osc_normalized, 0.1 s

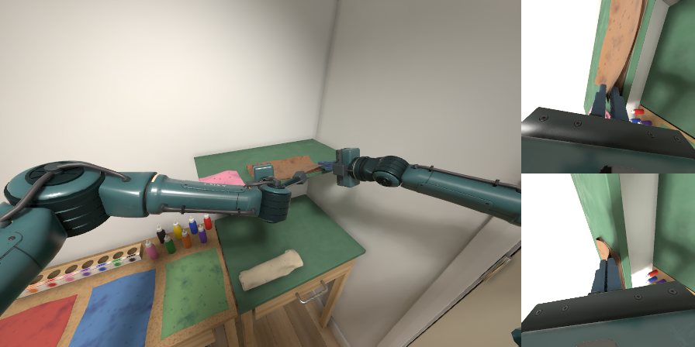R 600 -342 1184, 90 30 -33, -32 -6 -94, 2. L 561 -112 1182, 94 -8 -32, -33 -5 -94, 9. Base. Head -12 30. Camera 118 -19 1461, 85 -18 -50, -21 -98 0

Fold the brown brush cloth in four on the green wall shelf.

[0.000, 0.000, 0.009, 0.000, 0.000, 0.000, 0.77, 0.000, 0.000, 0.006, 0.000, 0.000, 0.000, 0.76, 0.000, 0.000, 0.000, 0.000, 0.000]
